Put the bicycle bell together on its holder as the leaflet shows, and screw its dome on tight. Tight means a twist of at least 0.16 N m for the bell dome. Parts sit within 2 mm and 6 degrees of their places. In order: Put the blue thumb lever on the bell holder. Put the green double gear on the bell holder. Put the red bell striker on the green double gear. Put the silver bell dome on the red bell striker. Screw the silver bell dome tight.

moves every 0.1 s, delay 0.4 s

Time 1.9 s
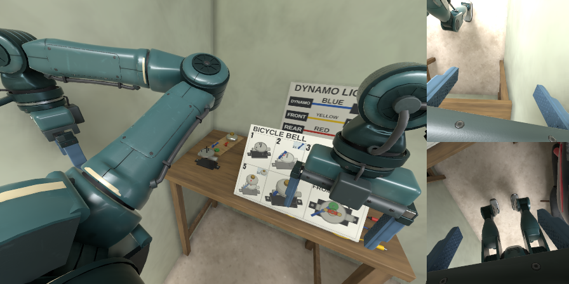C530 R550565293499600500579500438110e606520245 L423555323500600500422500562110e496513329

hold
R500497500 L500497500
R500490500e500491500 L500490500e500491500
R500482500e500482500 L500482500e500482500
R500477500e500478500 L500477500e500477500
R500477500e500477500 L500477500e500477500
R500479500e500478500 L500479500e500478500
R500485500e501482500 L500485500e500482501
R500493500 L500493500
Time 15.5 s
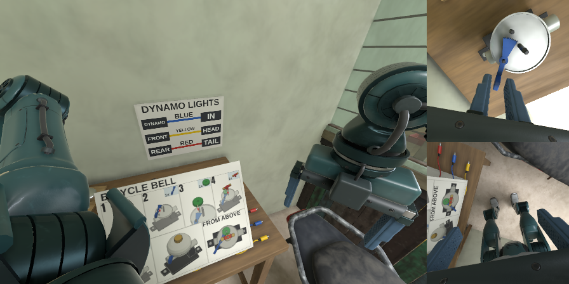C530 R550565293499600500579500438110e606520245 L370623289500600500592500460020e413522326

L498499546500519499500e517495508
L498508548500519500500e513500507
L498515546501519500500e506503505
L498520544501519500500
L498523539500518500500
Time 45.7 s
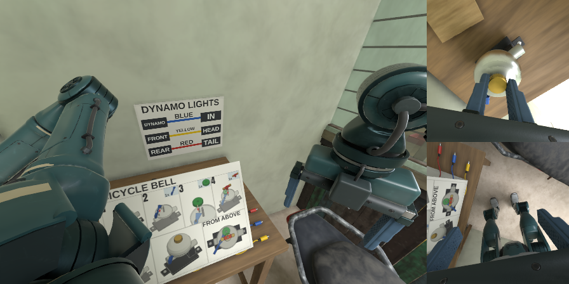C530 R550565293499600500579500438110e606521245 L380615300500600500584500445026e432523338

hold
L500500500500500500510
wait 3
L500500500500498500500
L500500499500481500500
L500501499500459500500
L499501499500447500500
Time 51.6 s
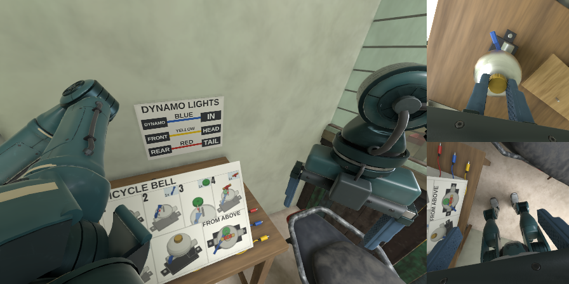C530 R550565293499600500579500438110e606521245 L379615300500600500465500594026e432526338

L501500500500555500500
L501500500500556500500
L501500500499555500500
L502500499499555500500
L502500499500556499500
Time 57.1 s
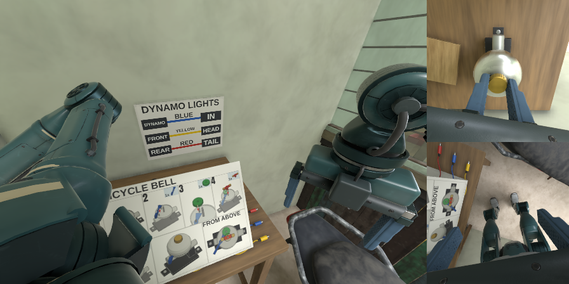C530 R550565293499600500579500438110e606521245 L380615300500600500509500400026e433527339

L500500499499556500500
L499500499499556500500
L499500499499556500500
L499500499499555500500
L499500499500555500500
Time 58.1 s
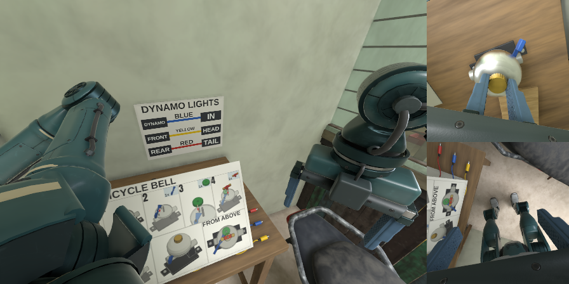C530 R550565293499600500579500438110e606520245 L379615299500600500407500536026e432526338

L500500500500556499500
L500500500499556499500
L501500500499556500500e502501501
L501500500500555500500
L501500500500556500500
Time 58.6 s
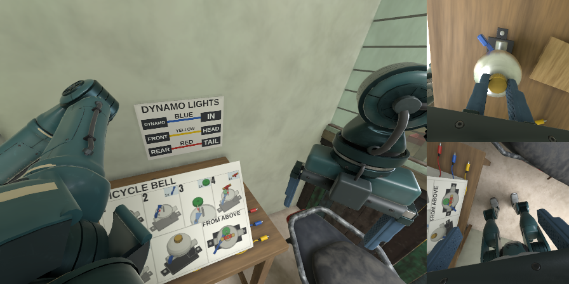C530 R550565293499600500579500438110e606521245 L379615300500600500484500599026e432525338

L501500500499555500500
L501500500499555500500
L501500500500555500500
L502500499500555500500
L502500499500555500500
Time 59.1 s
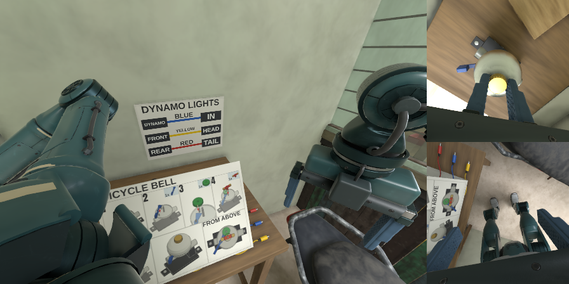C530 R550565293499600500579500438110e606521245 L379615300500600500578500563026e432525338

L501500499500546500500
L501500499500526500500
hold
hold
L501500499500500500510
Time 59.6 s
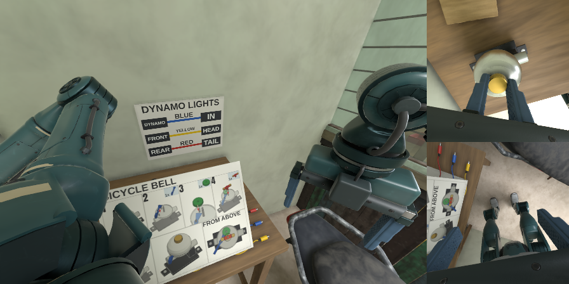C530 R550565293499600500579500438110e606521245 L380615300500600500594500465026e432523337

hold
hold
hold
L500500501500498500500
L499500501500481500500
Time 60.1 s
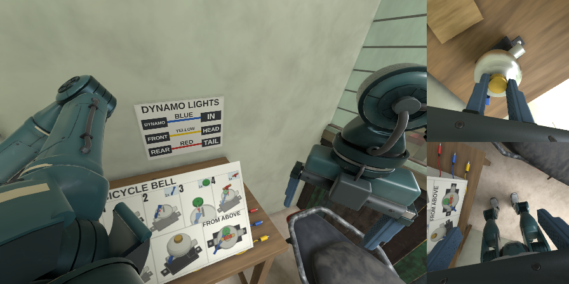C530 R550565293499600500579500438110e606521245 L380615300500600500583500444028e432523337

L499500500500459500500
L499500500500448500500
L499500500500444500500
L499500500500444500500
L499500500500444500500
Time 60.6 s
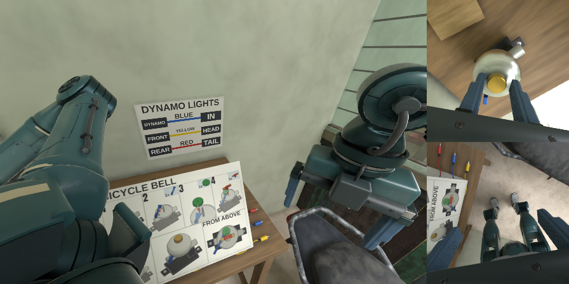C530 R550565293499600500579500438110e606521245 L380615300500600500589500455036e432523337

L500500500500445501500e501505501
L500500500500445501500
L500500500500444500500
L499500499500444500500
L499500499500444500500
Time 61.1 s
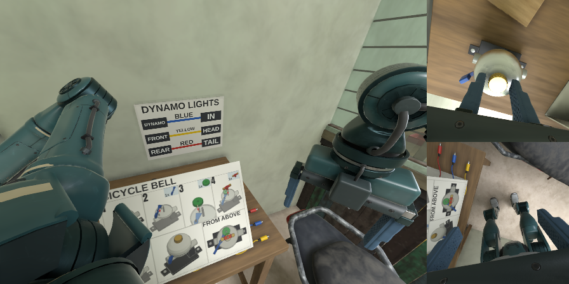C530 R550565293499600500579500438110e606521245 L379615300500600500585500552036e432524338

L500500499500445500500
L500500499500445500500
L500500499500445500500
L500500499500445500500
L501500499500445500500
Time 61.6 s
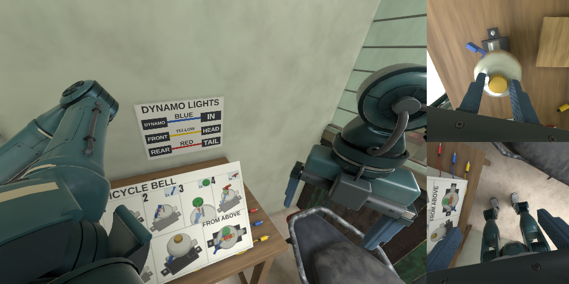C530 R550565293499600500579500438110e606521245 L379615300500600500498500600036e432525338

L501500500500444500500
L501500500500444500500
L501500500500445500500
L501500500500445500500
L501500500500445500500
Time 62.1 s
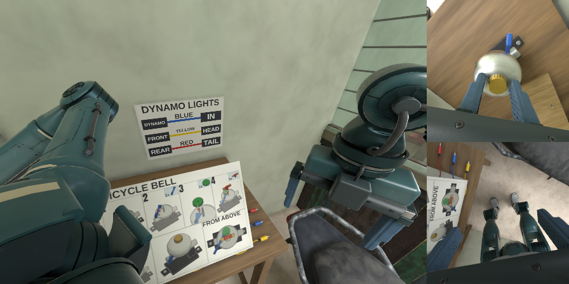C530 R550565293499600500579500438110e606521245 L379615299500600500413500549036e432526338

L501500501500444500500
L500500501500444500500
L500500501500445500500
L500500501500444500500
L500500501500446500500
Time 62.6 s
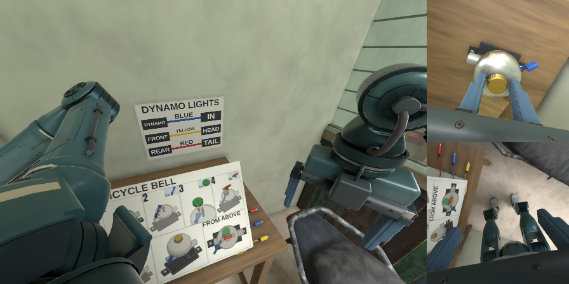C530 R550565293499600500579500438110e606521245 L380615299500600500414500449036e432526338

L500500500500464500500e502505502
L500500500500485500500
hold
L501500500500500500464
hold
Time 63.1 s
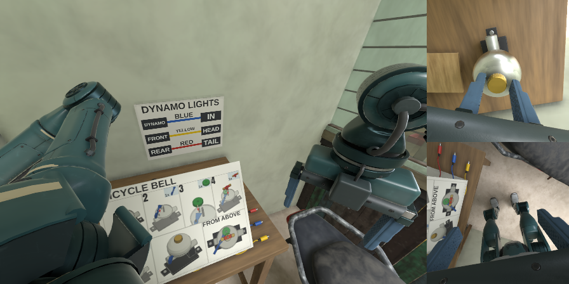C530 R550565293499600500579500438110e606521245 L380615300500600500500500400036e433526339

L500500500
hold
L500500499500502500500
L500500499500519500500
L500500498500541500500
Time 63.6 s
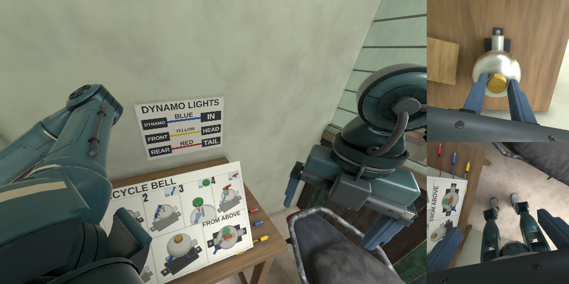C530 R550565293499600500579500438110e606521245 L380615300500600500514500401027e433528339

L499500498500552500500
L499500498500554500500
L499500499500555500500
L499500499500556500500
L499500499499556500500
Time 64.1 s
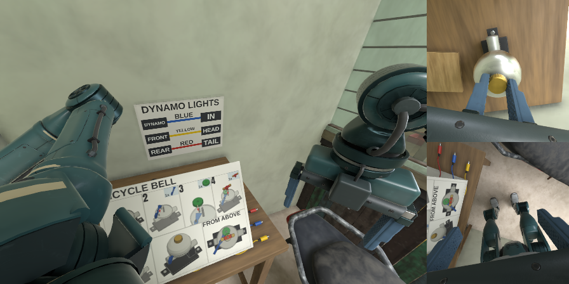C530 R550565293499600500579500438110e606521245 L380615300500600500483500401026e433527339

L499500499499555500500
L499500500500555500500
L499500500500556500500
L499500500500556500500
L500500500500555500500
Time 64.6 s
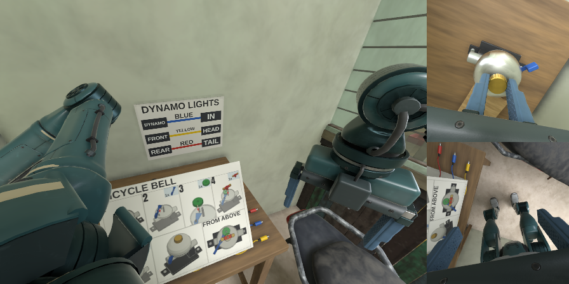C530 R550565293499600500579500438110e606521245 L380615299500600500403500474026e432527339

L500500500500555500500
L500500501499556499500
L500500501499556499500
L501500500500555500500
L501500500500555500500
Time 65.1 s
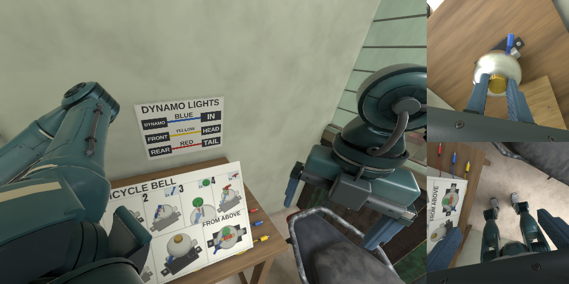C530 R550565293499600500579500438110e606521245 L379615299500600500422500562026e432526338

L501500500500555499500
L501500500499555499500
L502500500499555500500
L502500500500555500500
L502500499500556499500
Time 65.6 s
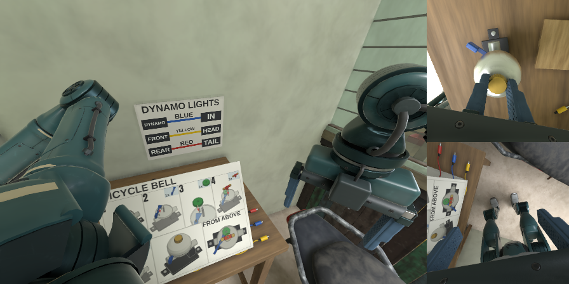C530 R550565293499600500579500438110e606521245 L379615300500600500515500599026e432525338

L502500499499556499500e500502500
L502500499499556499500
L502500498499556499500
L502500498500554499500
L501500498500536499500
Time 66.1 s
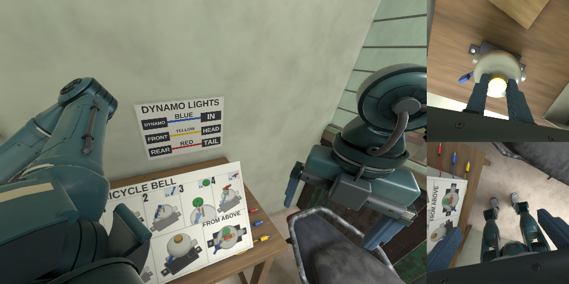C530 R550565293499600500579500438110e606521245 L379615300500600500593500537026e432524338

L501500498499515499500
L501500498499503500500
hold
hold
L500500500500500500500
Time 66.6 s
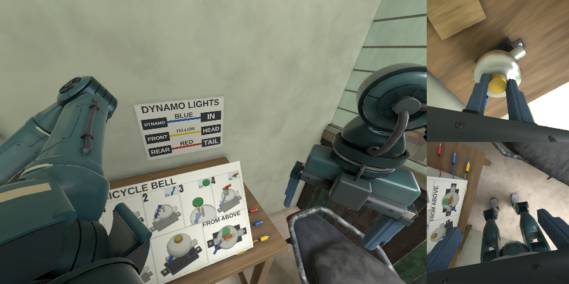C530 R550565293499600500579500438110e606521245 L380615300500600500585500447026e432523337

hold
hold
hold
L500500500500500500510
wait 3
L500500500500499500500
L500500499500485500500
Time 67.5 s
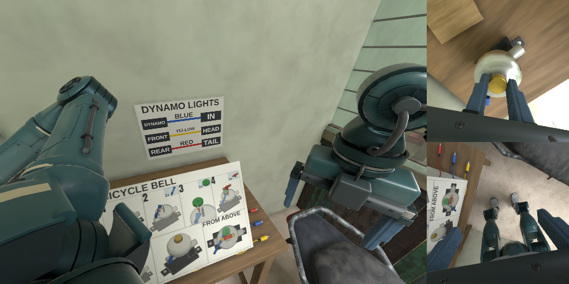C530 R550565293499600500579500438110e606521245 L380615300500600500583500444026e432523337

L500500499500463500500
L500500500500449500500
L499500500500444500500
L499500500500444500500
L499500500500445500500
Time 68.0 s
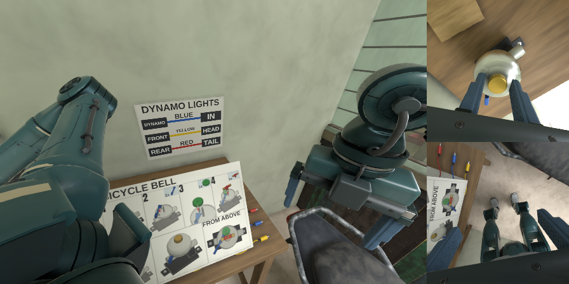C530 R550565293499600500579500438110e606521245 L380615300500600500588500452036e432523337

L499500500500444500500
L499500500500445501500
L499500499500445501500
L500500499500445500500
L500500499500445500500
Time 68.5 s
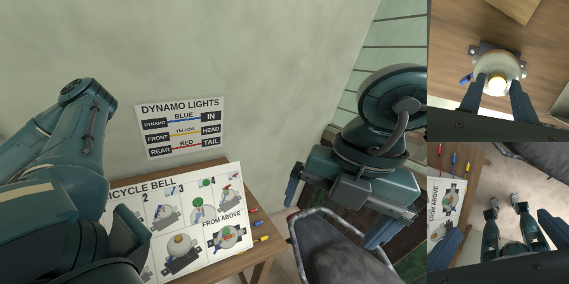C530 R550565293499600500579500438110e606521245 L379615300500600500587500549036e432524338

L500500499500444500500
L500500499500444500500
L500500499500445500500
L500500500500444500500
L501500499500445500500
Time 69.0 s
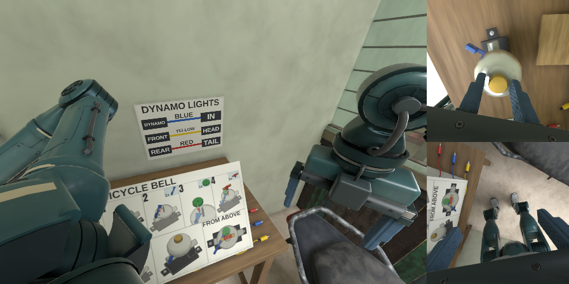C530 R550565293499600500579500438110e606521245 L379615300500600500502500600036e432525338

L501500499500444501500
L501500500500445501500
L500500500500445500500
L500500500500444500500
L501500500500444500500
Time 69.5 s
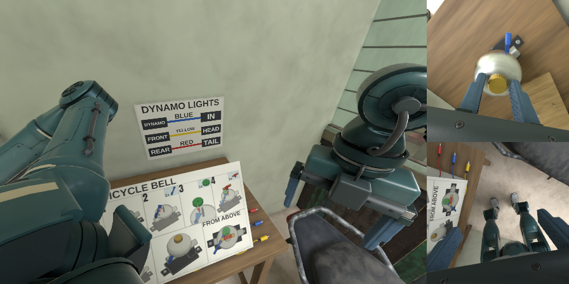C530 R550565293499600500579500438110e606521245 L379615299500600500414500552036e432526338

L501500500500445500500
L501500501500444500500
L500500501500445500500
L500500501500445500500
L500500501500445500500
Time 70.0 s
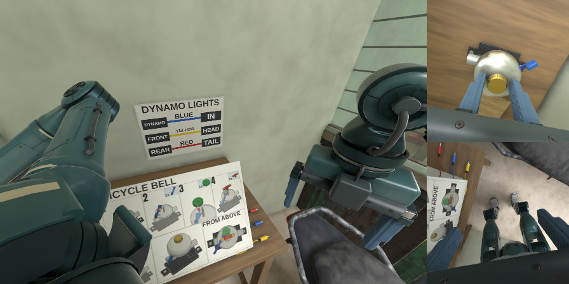C530 R550565293499600500579500438110e606521245 L380616299500600500412500452036e432526338

L501500501500459500500
L501500500500482501500
L500500500
L500500500500500500464
hold
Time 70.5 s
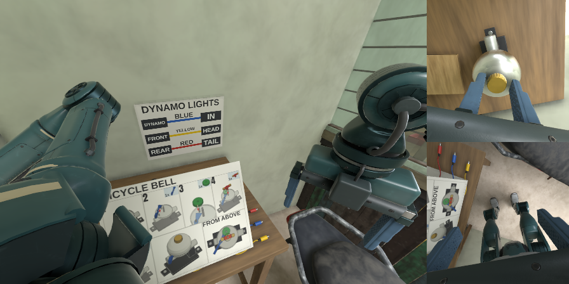C530 R550565293499600500579500438110e606521245 L380616300500600499498499400036e433526338

hold
hold
hold
L500500499500514500500e501502501
L500500498500536500500
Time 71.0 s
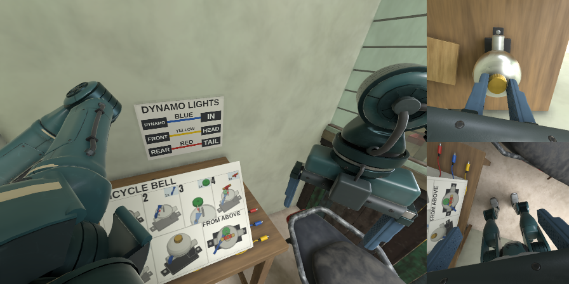C530 R550565293499600500579500438110e606521245 L380616300500600500514500401027e433526339

L499500498500550500500
L499500498500554499500
L499500499500554499500
L499500499500554500500
L499500499500554500500
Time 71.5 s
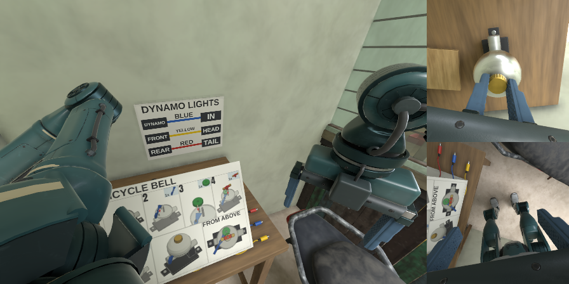C530 R550565293499600500579500438110e606521245 L380616300500600500489500401026e433527339

L499500499500554500500
L499500500500554500500
L499500500500554500500
L499500500500555500500
L499500500499555500500e501503501
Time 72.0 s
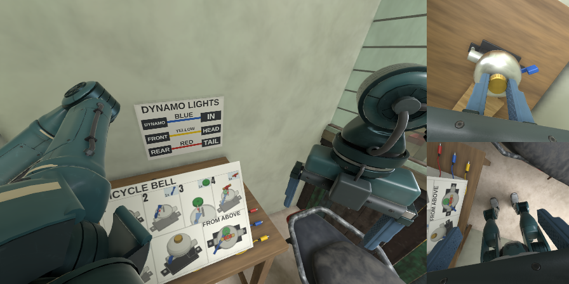C530 R550565293499600500579500438110e606521245 L380616299500600500410500457026e432526338

L500500500499554500500
L500500500500554499500
L500500501500554499500
L501500501499554499500
L501500500499554500500
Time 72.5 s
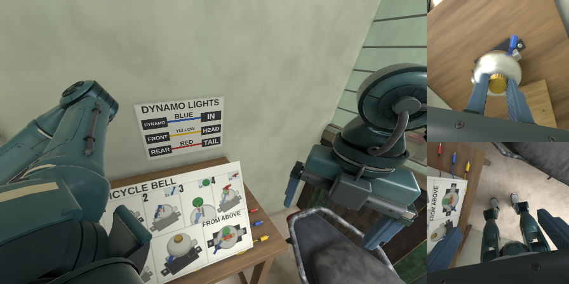C530 R550565293499600500579500438110e606521245 L379616299500600500416500555026e432526338

L501500500499554500500
L501500500499555499500
L502500500499554499500
L502500500500550500500
L502500499500544500500
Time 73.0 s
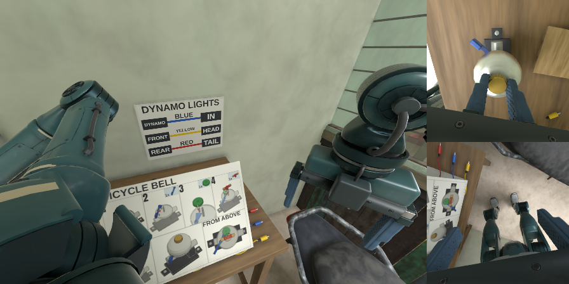C530 R550565293499600500579500438110e606521245 L379616300500600500502500600026e432525338

L502500499499538499500
L501500499499531499500
L501500499500526500500
L501500499500522500500
L501500499499519499500
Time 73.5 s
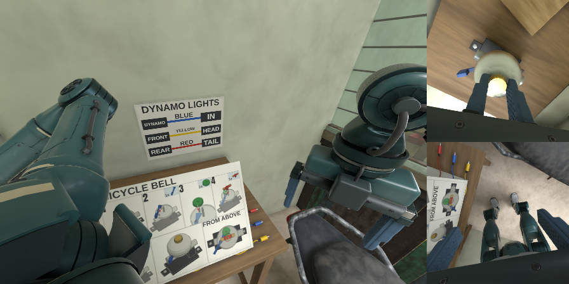C530 R550565293499600500579500438110e606521245 L379616300499600500583500556026e432524338

L501500499499516499500
L501500500500514500500
L501500500500514500500
L501500500500510500500
hold
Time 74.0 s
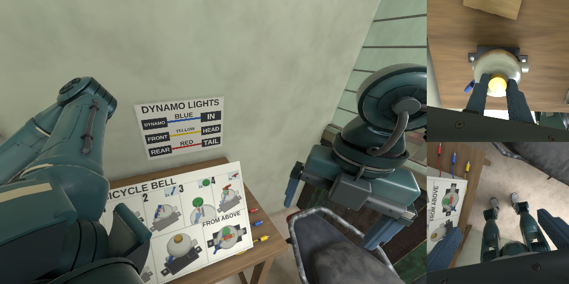C530 R550565293499600500579500438110e606521245 L379616300500600500599500511026e432524338

hold
L501500500500501500512
hold
hold
hold
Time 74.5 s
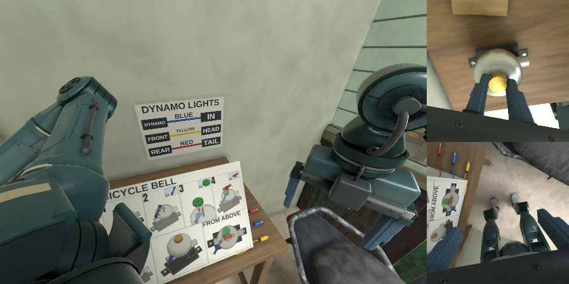C530 R550565293499600500579500438110e606521245 L379616300500600499600500493026e432523337

L500498501500500500512
L500488500
L502477498500500500533
L511468492
L519466488
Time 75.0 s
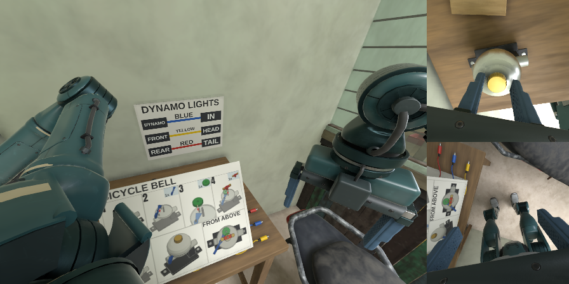C530 R550565293499600500579500438110e606521245 L380616300500600499600500492038e432523337

L519473488e517495503
L514483491
L507492495500500499500
hold
L500500500
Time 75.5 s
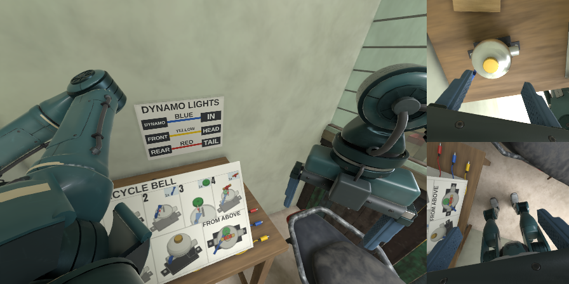C530 R550565293499600500579500438110e606521245 L384603297499600499600501492076e439520339

hold
L500500500
hold
hold
hold
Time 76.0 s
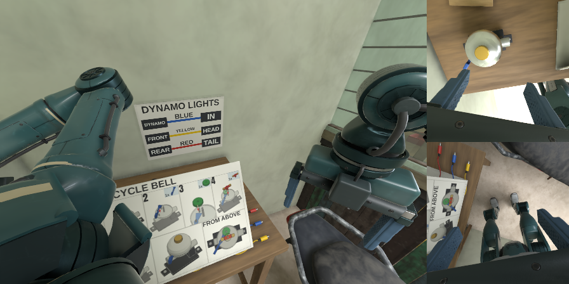C530 R550565293499600500579500438110e606521245 L388598294500600500600500492079e442519339

hold
hold
hold
hold
hold
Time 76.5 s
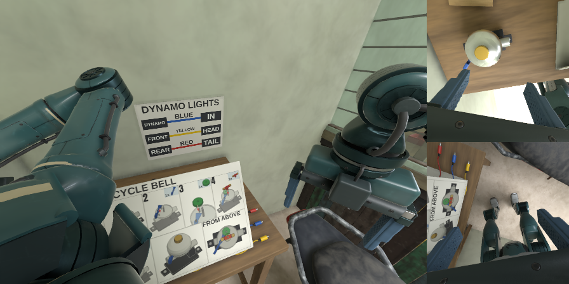C530 R550565293499600500579500438110e606521245 L388598294500600500600500492079e442519339

hold
hold
hold
hold
hold
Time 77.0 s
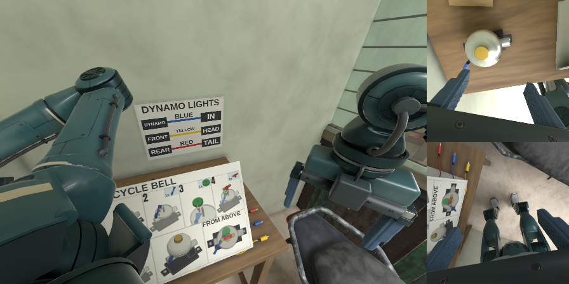C530 R550565293499600500579500438110e606521245 L388598294500600500600500492079e442519339

done
